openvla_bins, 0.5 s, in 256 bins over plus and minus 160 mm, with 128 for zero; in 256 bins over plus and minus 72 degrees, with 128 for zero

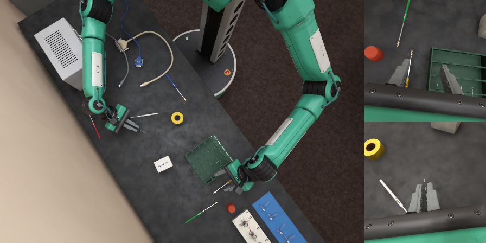R -214 29 925, 62 43 65, -47 87 -13, 8. L 165 248 841, -50 44 74, -54 -83 13, 60. Camera 951, 0 -16 -99

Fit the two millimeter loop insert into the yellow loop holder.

128 128 128 128 128 128 21 148 143 130 129 128 126 138
